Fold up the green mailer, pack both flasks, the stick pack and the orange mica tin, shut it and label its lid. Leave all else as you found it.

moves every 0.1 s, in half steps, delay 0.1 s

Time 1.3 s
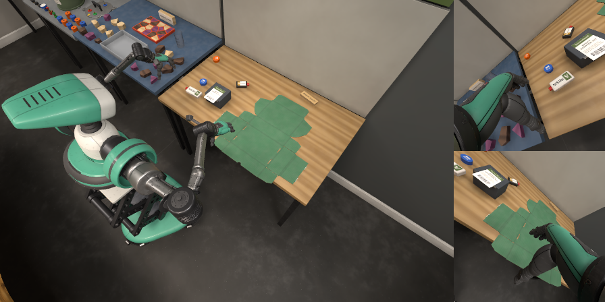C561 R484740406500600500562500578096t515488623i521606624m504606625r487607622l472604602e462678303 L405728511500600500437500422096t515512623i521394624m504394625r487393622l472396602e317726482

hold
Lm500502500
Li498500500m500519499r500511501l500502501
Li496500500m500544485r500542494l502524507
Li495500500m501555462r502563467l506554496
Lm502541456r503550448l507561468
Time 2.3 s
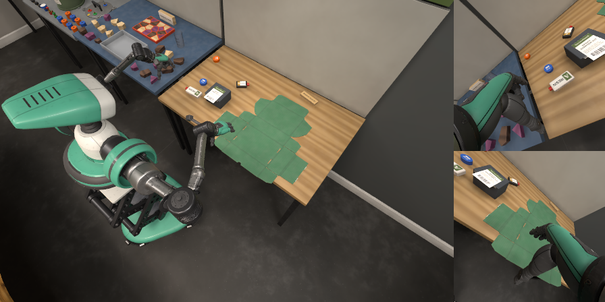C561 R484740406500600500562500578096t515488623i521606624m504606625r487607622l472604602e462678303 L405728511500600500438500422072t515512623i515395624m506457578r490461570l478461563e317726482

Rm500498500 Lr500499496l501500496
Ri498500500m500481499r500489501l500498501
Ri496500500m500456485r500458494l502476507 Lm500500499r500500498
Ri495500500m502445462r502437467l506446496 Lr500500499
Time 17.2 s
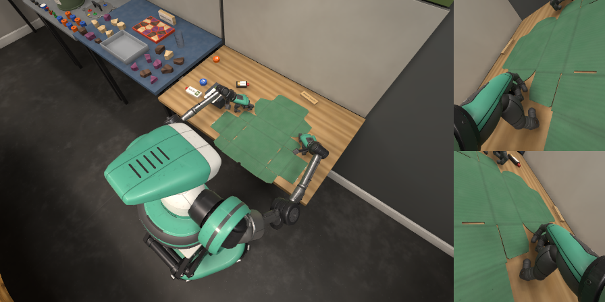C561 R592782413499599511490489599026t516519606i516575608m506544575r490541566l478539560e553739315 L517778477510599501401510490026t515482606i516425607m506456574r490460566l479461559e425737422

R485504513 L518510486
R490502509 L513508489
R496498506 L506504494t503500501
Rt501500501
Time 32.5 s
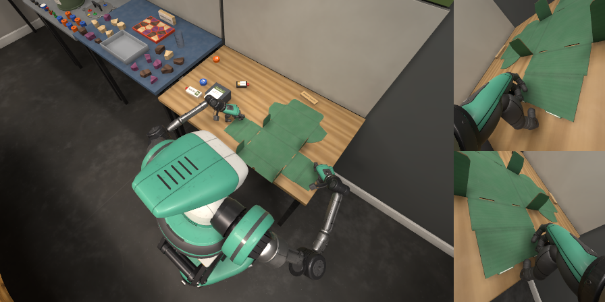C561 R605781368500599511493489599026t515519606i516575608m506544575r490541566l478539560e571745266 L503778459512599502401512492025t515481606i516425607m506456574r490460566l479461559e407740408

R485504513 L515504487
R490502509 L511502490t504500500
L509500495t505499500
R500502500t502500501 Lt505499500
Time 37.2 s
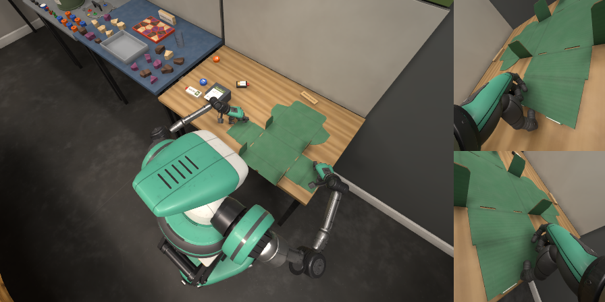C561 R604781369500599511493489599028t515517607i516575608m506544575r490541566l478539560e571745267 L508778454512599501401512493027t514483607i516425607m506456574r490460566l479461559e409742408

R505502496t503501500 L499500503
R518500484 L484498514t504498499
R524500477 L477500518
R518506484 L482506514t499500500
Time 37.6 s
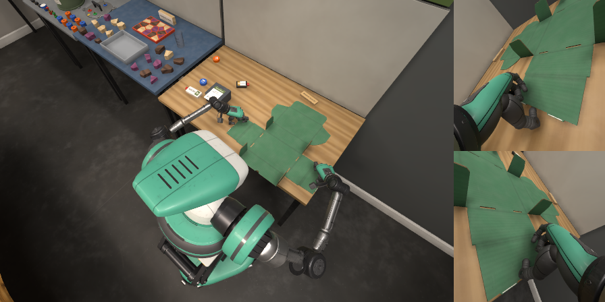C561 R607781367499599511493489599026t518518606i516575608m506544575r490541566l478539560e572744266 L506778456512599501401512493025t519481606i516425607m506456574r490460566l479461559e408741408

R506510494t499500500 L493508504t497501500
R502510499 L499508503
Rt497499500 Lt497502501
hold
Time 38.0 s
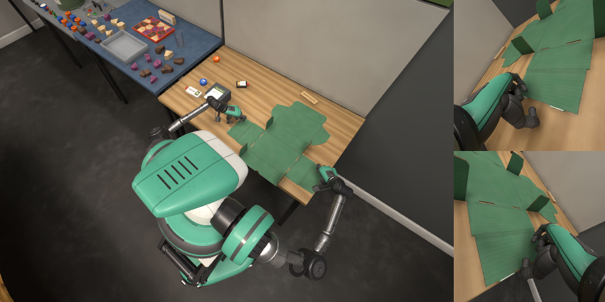C561 R608781366499599512493488599025t519520606i516575608m506544575r490541566l478539560e572744265 L505778457512599501401512492024t518480606i516425607m506456574r490460566l479461559e408741408

Rt497498501 Lt498503501
R500504500 L502506499t497503501
R497494497t497497501 L505502496
R503488491t497497501 L504500494500500500500
R519488481
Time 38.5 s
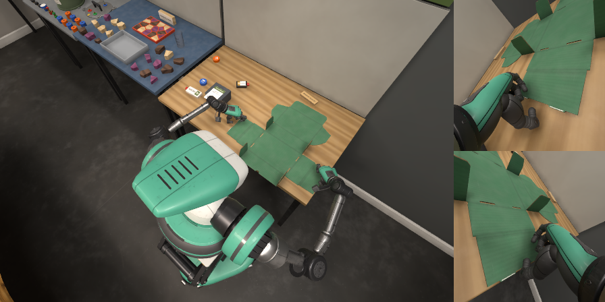C561 R608780365499599511493489599027t516518607i516575608m506544575r490541566l478539560e572744264 L505778457512599501401512492026t515482607i516425607m506456574r490460566l479461559e408741408

R524498477t500501500 L500502500
R518508484t501501500 Lt500501500
R507512496
Lt501500500
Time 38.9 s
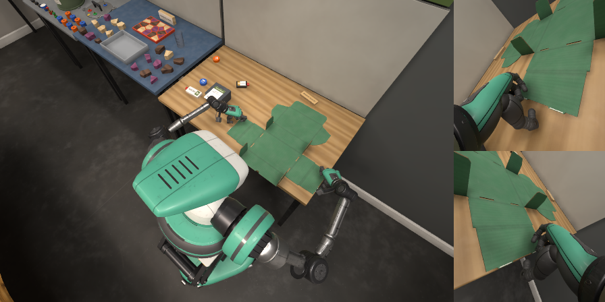C561 R612781361499599512493488599027t515518607i516575608m506544575r490541566l478539560e572743263 L505778456512599501401512492027t515482607i516425607m506456574r490460566l479461559e408741408

R500502500
hold
Lt501500500
R499500503
R493500504
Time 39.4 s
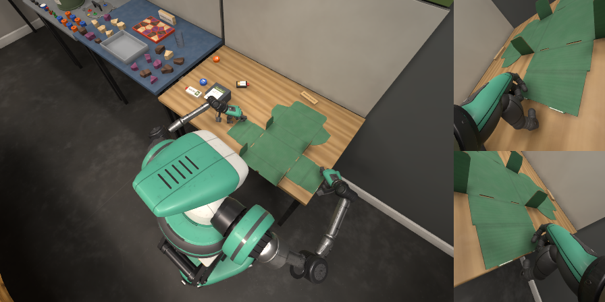C561 R612781361499599512493488599027t516518607i516575608m506544575r490541566l478539560e572743263 L505778456512599501401512492026t515482607i516425607m506456574r490460566l479461559e408741408

R490500508 Lt502500500
R490500508 Lt502499500
R492500507
R490500508
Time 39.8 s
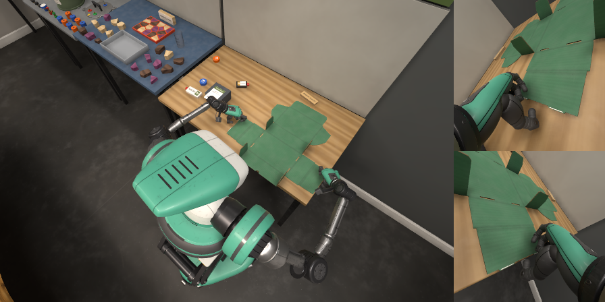C561 R610781363499599511493488599027t516518607i516575608m506544575r490541566l478539560e572744263 L505778456512599501401512492026t516482606i516425607m506456574r490460566l479461559e408741408

R490502509
R490502509
R492502507t501501499
R493500504
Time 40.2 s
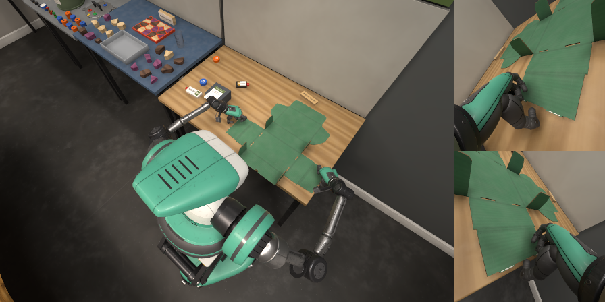C561 R608782364499599511493489599027t516518607i516575608m506544575r490541566l478539560e571744264 L505778456512599501401512492025t517481606i516425607m506456574r490460566l479461559e408741408

hold
hold
hold
R497502505t501500500 L510502499t500501501
R496504508 L518502496500502500500
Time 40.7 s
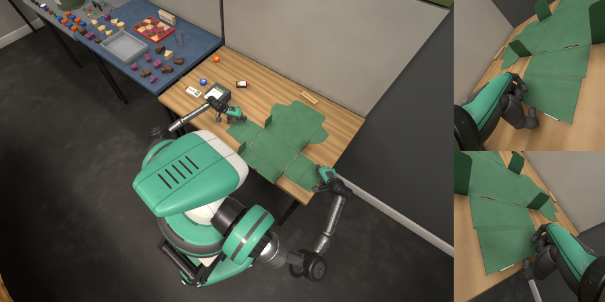C561 R608782365499599512493488599026t516519606i516575608m506544575r490541566l478539560e571744264 L505778456512599501401512492025t517481606i516425607m506456574r490460566l479461559e408741408

R494500508t501500500 L518500496
R496498506 L511498496
Rt502501500 Lt503498499
hold
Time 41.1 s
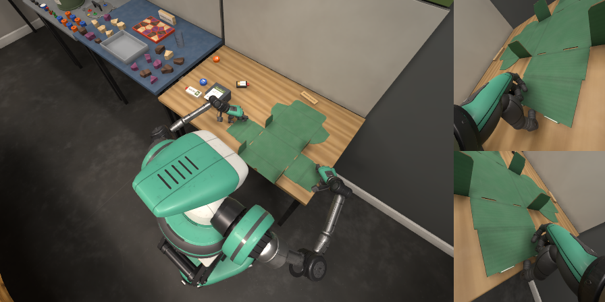C561 R607781366499599511492489599027t514517607i516575608m506544575r490541566l478539560e571744265 L507777456511599501401511493028t514483608i516425607m506456574r490460566l479461559e410741408

Rt503502499 Lt504497498
Rt504502499
R495500504 L507498496t505497498
R493496504t505503499 L508494493t505497498
R490492508 L510490491t505497498
R490486508t506503498 L510486491
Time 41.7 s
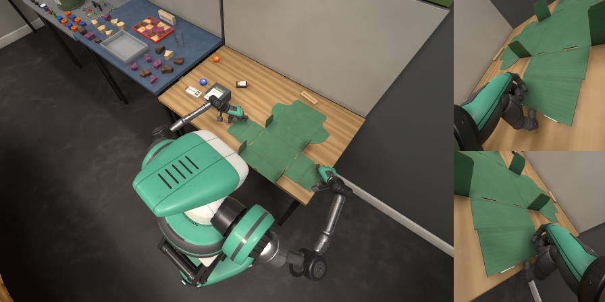C561 R608781366500599511492489599027t514517607i516575608m506544575r490541566l478539560e572744265 L507777457511599501401511493027t514483607i516425607m506456574r490460566l479461559e410741408

R488484508 L511482490t506497498
R488482508t507504498 L511480490t507496498
R486480509t508505497 L513478487
R485480511 L515480487t508496497
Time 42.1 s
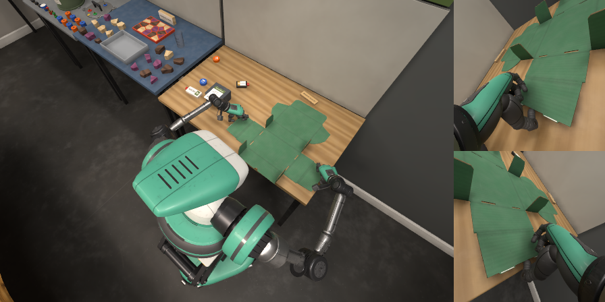C561 R607778366500599511492489599028t513517607i516575608m506544575r490541566l478539560e572743265 L508774456511599501401511494026t514482607i516425607m506456574r490460566l479461559e410740409

R483480512t509505497 L516480486
R480482515 L518482484
R478484518t509503498 L520484483
R478488518 L522488482t507497498
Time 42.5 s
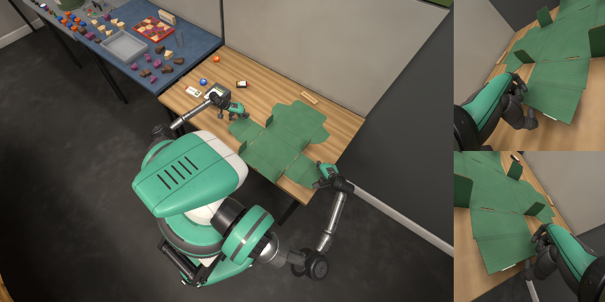C561 R606772367500599511492489599025t514520606i516575608m506544575r490541566l478539560e573742266 L509768455511599502401511494025t515481606i516425607m506456574r490460566l479461559e411739410

R477492518 L523490482
R477494520498502501500 L525492481t506498499
R475498521497502499500t507500500 L527494481501498502500t505499499
R474500523494500494500 L527496479507498508500t505500500
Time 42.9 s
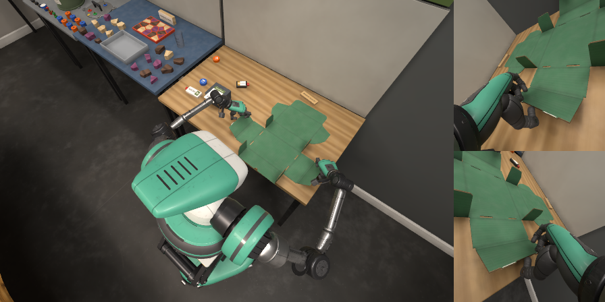C561 R603768369501599511493489599022t517522604i516575608m506544575r490541566l478539560e574741267 L511764453511599502401511494023t517479605i516425607m506456574r490460566l479461559e413739411

R472502524488500489500t506497502 L529498478511500513500t504501500
R472502524485502486500t505496502 L529500478514500516500t504502501
R471504522484502484500 L529500478514500516500t503503501
R471506522486500484500t505495502 L529502478513500515500t503503502
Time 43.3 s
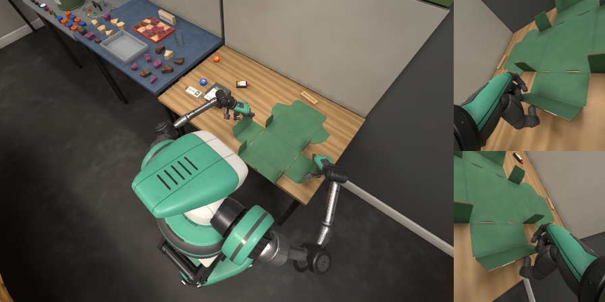C561 R600765372508600504492497600023t517522605i516575608m506544575r490541566l478539560e576740271 L515761450503600508400504494022t518478605i516425607m506456574r490460566l479461559e416738413

R473506519487500485500t504495502 L527504479513500515500t503503502
R482494516491502486500t497499501 L520496485512498511500t498502501
R485494511492502490500t495501500 L513492487509500510500t496501500
L506496492506500504500t496500500
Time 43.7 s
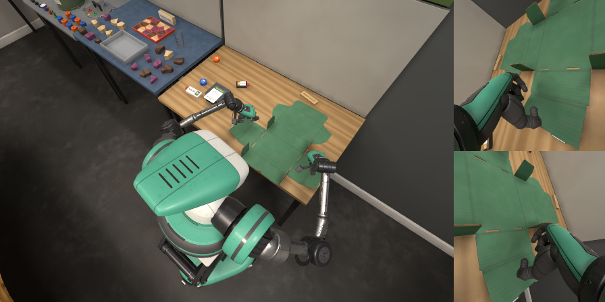C561 R596765376519598494493507599027t519518607i516575608m506544575r490541566l478539560e577740277 L520761446492598517400493493026t520482607i516425607m506456574r490460566l479461559e423737415

hold
Rt499500500
hold
R497494497500498500500t500503500i500497500 L504498494500502500500t499502500i499497500
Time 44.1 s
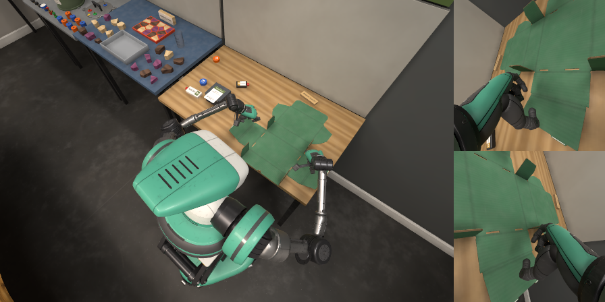C561 R595765377520598493493509599026t516518607i516575608m506544575r490541566l478539560e577740278 L520761445491598519401492493026t517482607i516425607m506456574r490460566l479461559e424737415

R485464486502494499500t501505500i501495500 L523490474494516500500t499508507i499491508
R473436475503490497500i501495500 L544482450489530497500t499511514i499486517
R458446463505480496500t500503500i501495500 L557478437486536496500t499515516i499487516
R448476458507470496500i501495500 L558478433486536496500t501512510i500489508
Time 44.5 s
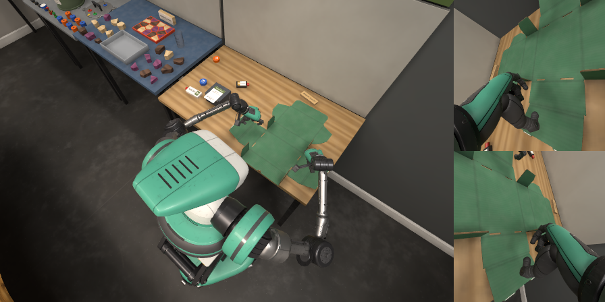C561 R590755373523597497485506599019t517523607i517570608m506544575r490541566l478539560e578738274 L528758437495599514401493511045t515494620i515410623m506456574r490460566l479461559e431737415

R441496456509464495500t500501500i500495500 L556476433484538497500
R442500458509464495500t500503500i500495500 L558478434485538499500t500503501
R444502457509464495500t500504500i500495500 L562486431487536498500t501503500
R445502459509464497500t501504500i501495500e486488439 L564500431486534496500t499502500
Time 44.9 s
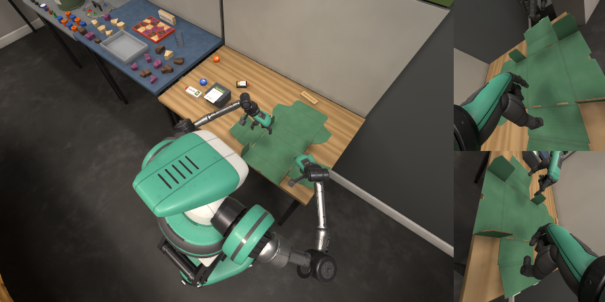C561 R578755364526596510461501592013t517526607i518564608m506544575r490541566l478539560e576735260 L540754422499600505407497537056t516501624i515405625m506456574r490460566l479461559e444737414

R444502457509464495500t501504500i501495500e483486442 L561532436489526497500t499501500
R444502457507464496500t501503500i501495500 L558564445493516498500
R445500459507466496500t500504500i500495500 L548586455
R447502461509466495500t500504500i500495500 L541590463
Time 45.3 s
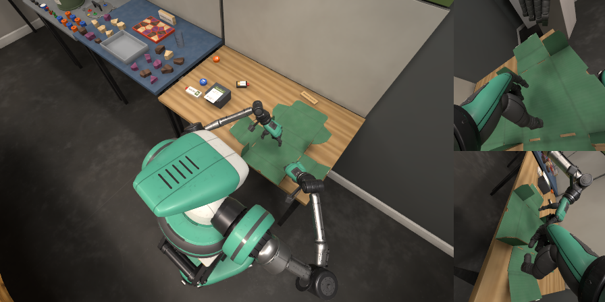C561 R567755356525594522439497579005t518531607i519558608m506544575r490541566l478539560e573731248 L552765410500600500413500550057t515502624i515405625m506456574r490460566l479461559e454740409

R451506466509464495500t500504500i501495500 L522572478
R457512472509464495500t500504499i501495499 L508546491
R465518484509464497500t500504499 L500522500
R474526492509466497500t500504500
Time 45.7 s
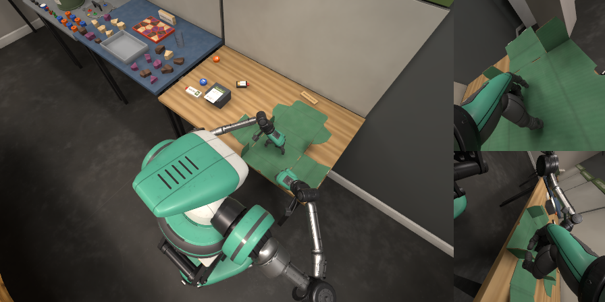C561 R557756351521591535421495561000t518536606i519552608m506544575r490541566l478539560e568731241 L556774407501600500413501550058t515504624i515405625m506456574r490460566l479461559e456743406

R484534501509466495500t500503500i500499500 Li500498500
R487542506509466495500t500503500 Lt500498500
R494558513507470496500t500504500 L497520503i501497500
R500572513505478496500t500505500 Lt500497500
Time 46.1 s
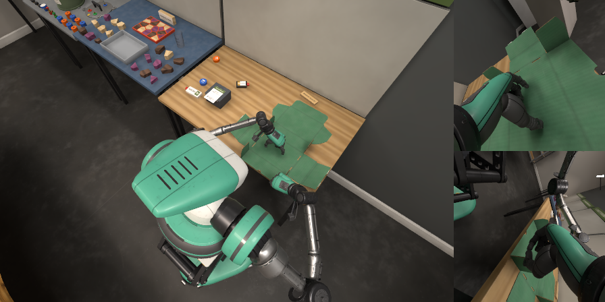C561 R554765352514588545409494540000t518539607i519552608m506544575r490541566l478539560e566735242 L556774407501600500413501550058t515504624i515406625m506456574r490460566l479461559e456743406

R503552509t500502499i500497499m500500499l500500499 Lt500497501
R504522505500496500500t500502498i500496498m500500497r500500498l501500498 Lt500497501
Rr500500497l501500497 Li500497500
R503500501500500500500m500500497r500500497 Lt499496501i500496500
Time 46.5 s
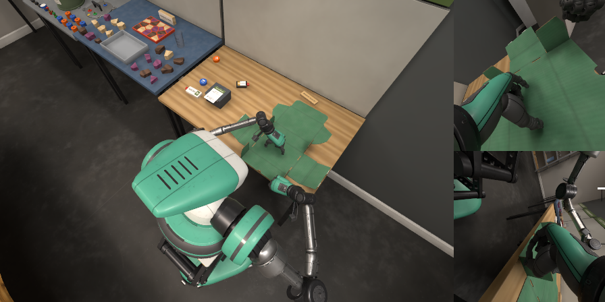C561 R554772353512587547406495535000t517540607i519551608m506544572r490541564l479539558e565737243 L556774408501600500413501549058t515503624i515405626m506456574r490460566l479461559e456743406

Rm500500497r500500497l500501498
Rm500500497r500501498l500501498 Lt500496501
Lt500494501i500503501
Rt500502499i500498499 Lt500487501i500511501m500500498r500499498l500500498
R503500503 Lt501480501i501519501m500500497r500500497
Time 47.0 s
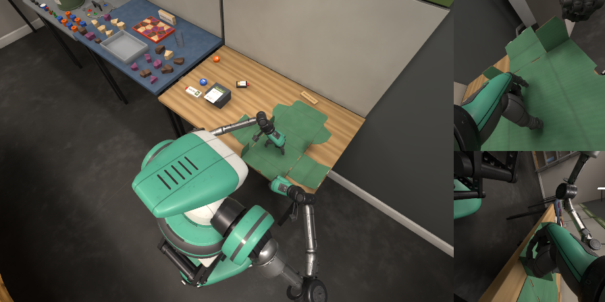C561 R554772352513587547407495535000t517540606i519551608m506544569r490541561l479540555e565737243 L556774407501600500413500550059t515504624i515403626m506456574r490460566l479461559e456743406

R504500505 Lt501475501i501524501m500500497r500500497l501500497
Ri501499499 Lt501477501i501521501m500500497r500500497
Lt501486500i501512500m500500497r500500497l501499498
Lt501494500i501503500m500500497r500500497l500500498
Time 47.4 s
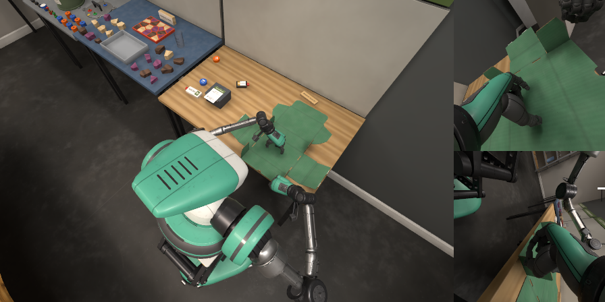C561 R554772353513587547407495535000t517540606i520551608m506544569r490541561l479540555e565737243 L556773407501600500413501550043t515494626i515415627m506456570r490460562l479461556e456743406

Lt500499500i500498500m500500497r500500497l500500498
R506500506 L497526503t500504500i500495500m500500497l500499498
R511500513 L497528503t500505500i500493500r500499499l500499499
R517496520 L497530503t500506500m500500501r500498500l500499501
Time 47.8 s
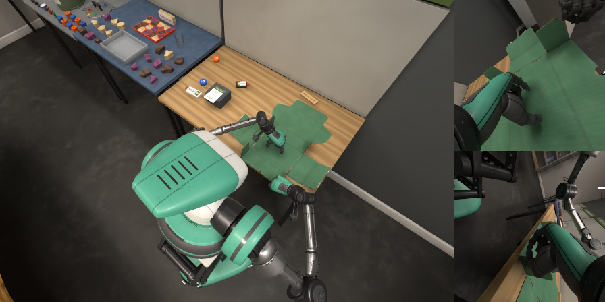C561 R554772353513587547407495535000t517540606i520551608m506544569r490541561l479540555e566738244 L556773407501600500413501550042t515493625i515416627m506456566r490460559l479460553e456743406

R520492523496504501500 Lt500507499i500491499m500500503r500499502l500500502
R520484523495508504500 Li500493499m500500504r500500503l500501503
R518478523493510504500 L493530504t500506499m500500503
R522474529493512504500t500504497i500496497 Lt500506500m500500503r500500502l501501502
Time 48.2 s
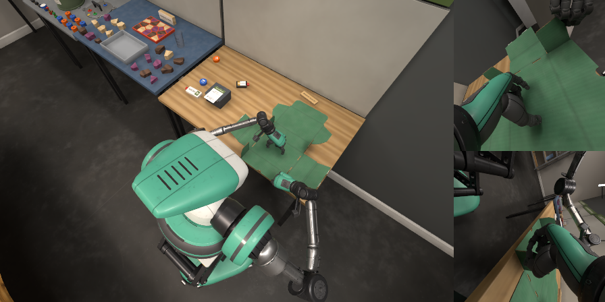C561 R557770357513588545408494538000t518540606i520551608m506544569r490541561l479540555e568739248 L557773407501600500413501550046t515495625i515410626m506456569r490459561l478460555e456743406

R528472535491514505500t501509494i502490493m500500499r499500499l500500499 Li500496499r500500502l501500502
R535474541489516506500t501514490i503485489m500500498r499501498l500501498 Lt501507500m500500502
R536476545487518506500t502510494i503489493m500500497r500500497 Li500498500r500500502
R538484546485518507500t501505497i502494496m500500497r500501497l500501498 Ll500500501
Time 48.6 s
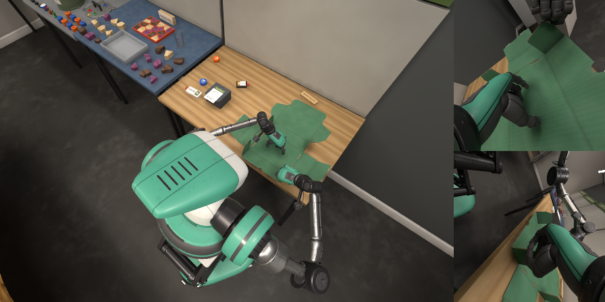C561 R563764363514592537412494548000t518541605i519551607m506544567r490542560l478541554e572741259 L557773407500600501413500550051t512497625i514406625m506456572r490459564l479461558e456743406

R541492548485518505500t500500499i501499499m500500497l500501498 Lm500500501
R542502549485518505500t499498500i499500500m500500497r500501498l500501498
R541510548485518505500t499498501i497501501m500501500r500501500l501500500
R538520544485516505500i499501502m500500502r500500501l501499501
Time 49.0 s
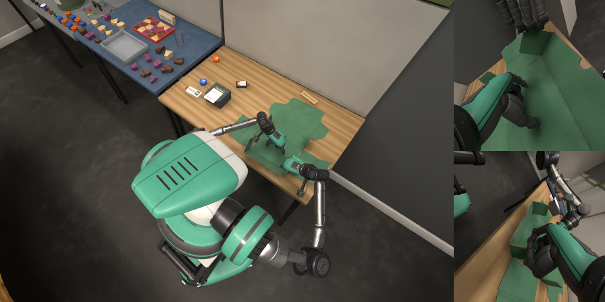C561 R570761371514596526419495559000t517540603i520551605m506544563r490542557l478542552e575741272 L556774407501600501413500550052t511498624i513405626m506456573r490459565l479461558e456743406

R533528537487514504500m500500503r500499502l501499502
R523528526488510502500t501505499i501495499m500500503r500499503l500499502
R513526513t502510497i502491496m500500501r500500501
Ri501489495l500500499
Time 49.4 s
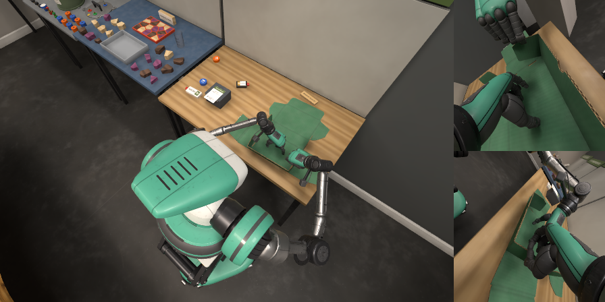C561 R575763377513598517425499566000t516540602i521552606m506544567r490542560l479541554e576741279 L556774407501600501413500550052t511498624i514405626m506456573r490459565l479461558e456743406

Rt503511497i502488494m500500499r500500498
R503518501t504511496i503487493m500500498r500500498
Rt504512495i503487492
R499516503502492499500t504513494i503486491r500501499l500501499 L493532504
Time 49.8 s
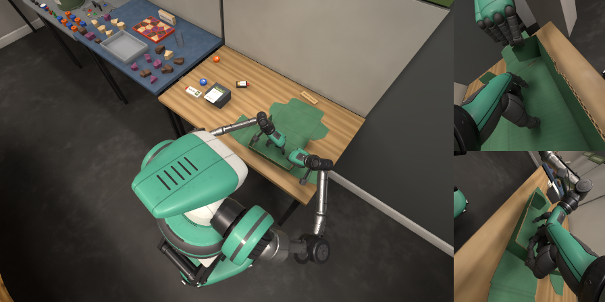C561 R575763377514598517425499566000t516541603i519551607m506544565r490542558l478541553e576741279 L556774407501600501413500550052t511498624i514405626m506456573r490459565l479461558e456743406

R495510504508480498500t504514494m500501499 L493536504
R501512510506482498500t504515493i503485490m500501499 L493538504
R510518518498494501500m500501499r499500499
R516524524492504502500t504515492i503484489m500500499l500500499
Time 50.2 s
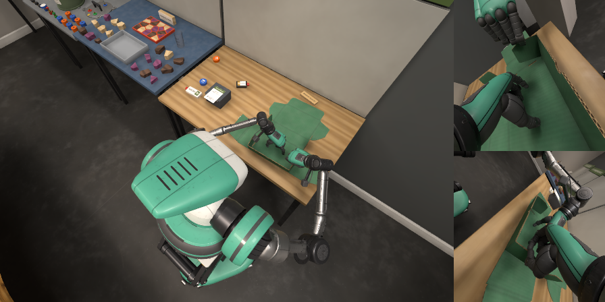C561 R574762378513597522419498558000t516541604i520551607m506545564r490543557l478542552e576741281 L556774407501600501413500550053t511498624i514405626m506456573r490459565l479461558e456743406

R518528523491506503500r500501499
R513526519492504502500m500500499
hold
hold
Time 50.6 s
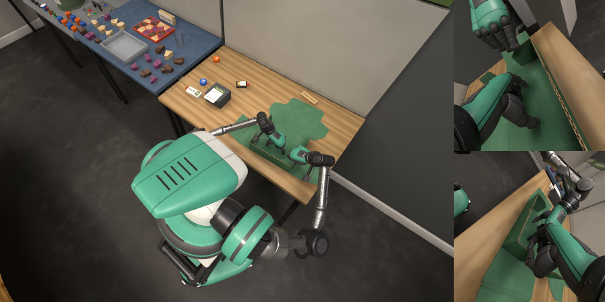C561 R577764382512598517421499561000t516541604i520551607m506545563r490543556l478542551e577741285 L556774407501600501413500550053t511498624i514405626m506456573r490459565l479461558e456743406

hold
R502518499498502501500 L493538504496500501500
R500518500 L491538505 B500498501
R496518499 L489538504496502501500 B501495503
R493518498498502501500 L487538504 B502492506
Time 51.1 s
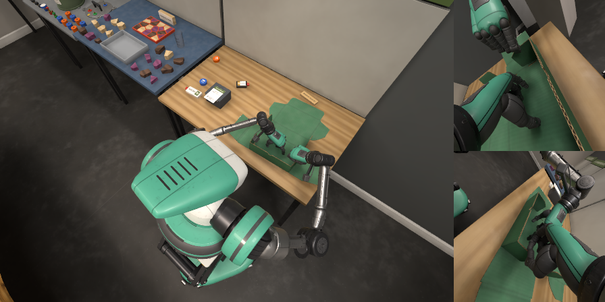C561 R577764382512598517421499562000t515541604i520550607m506545563r490543556l478542551e577741285 L556774407501600501413500550053t511498624i514405626m506456573r490459565l479461558e457743406

R493518498 L486538502496502501500 B502490508
R491518499498504501500 L484538503496504501500 B503488509
R487518498498504501500 L482538504496504501500 B503486510
R486518496498504501500 L482538504496504501500 B504485511
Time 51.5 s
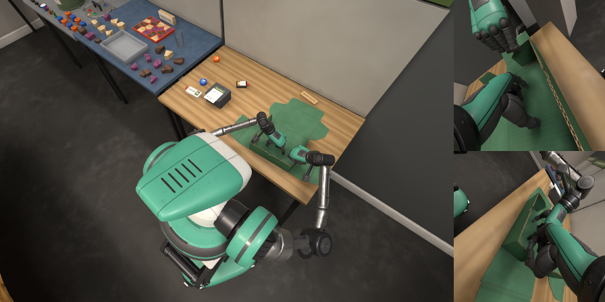C561 R577764382512598517421499562000t515541604i520550607m506545563r490543556l478542551e580741285 L556774407501600501413500550053t511499624i513405626m506456573r490459565l479461558e457743404

R486518496499504503500 L482538504496504501500 B503485512
R486518496498504501500 L482538504496504501500 B503486511
R487518498498504501500 L482538504497504503500 B503487510
R489518497498504501500 L482538504 B503488509
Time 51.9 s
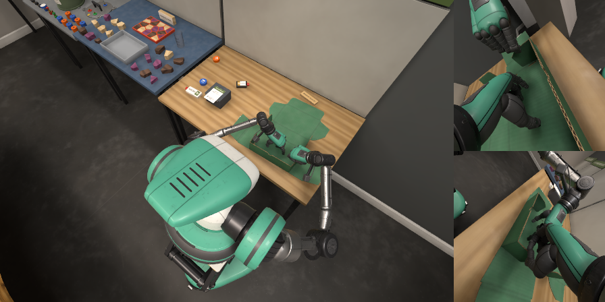C561 R577764382512598517421499561000t515541604i520550607m506545563r490543556l478542551e588742284 L557774407501600501413500550053t511499624i514406626m506456573r490459565l479461558e458743401

R491520499 L484538503496502501500 B503490508
R493518498498502501500 L487538504496502501500 B502492506
L489538504 B501495503
R498518501
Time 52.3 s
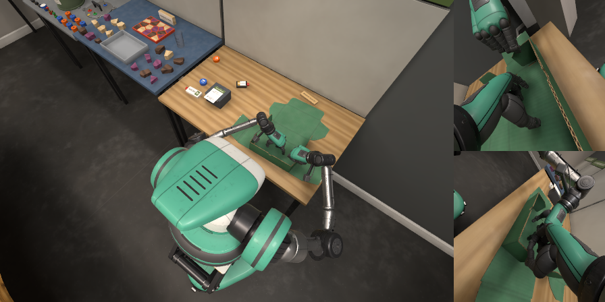C561 R577764382512598517421499561000t515541604i520550607m506545563r490543556l478542551e591742284 L557774407501600501413501550053t511500624i514406626m506456573r490459565l479461558e458743399

hold
hold
R504502505500500500500 L501504504500500500500
hold
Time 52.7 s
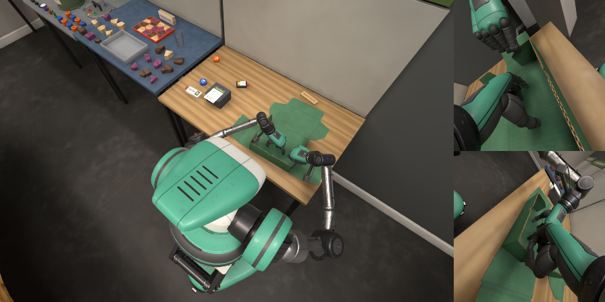C561 R577764382512598517421499562000t515541604i520550607m506545563r490543556l478542551e591742284 L557774407501600501413500550053t511499624i514406626m506456573r490459565l479461558e458743399

R515482520 L503504503t502502500i502499500m500500501r500500501l500500501
R530452539503500497500i503486490
R546450563507500496500t505516491 Lm500500501
R557474582508500493500 Lt500501500i500499499
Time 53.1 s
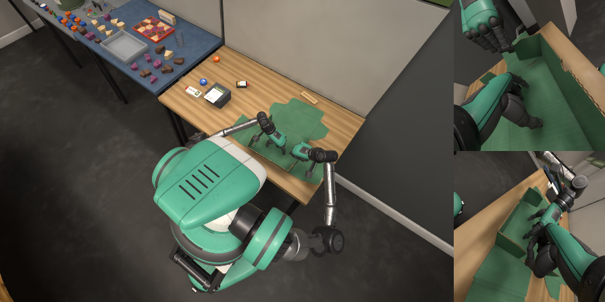C561 R582757388513597518421499561000t515541605i520550607m506545563r490543556l478542551e592739292 L557774407501600501413500550056t515502624i515405626m506456574r490459566l479461559e458744399

R564494591510500492500
R567498594512500492500t505514491i503487490 Lt500501500
R567500594512500492500t505514492i503488491
R567500594511500490500t503509495i502492494m500501498r499501498l500501498 Lt500501500
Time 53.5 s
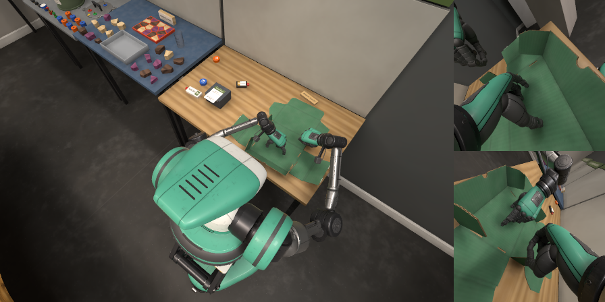C561 R593756404516596524421499561000t515541605i519550608m506545563r490543556l478542551e591735304 L557774408501600502413500550057t515502625i515404625m506456574r490459566l479461559e458743399

R564508591510500492500t503504497i501496496m500501497 Li500500501
R558522582506500494500t503500499i501501499r500501498 Lt500502500
R548546564505502496500t502499500m500499502r500499501l501499502
R529576537503502497500m500498505r500498503l501499503 Li500501500
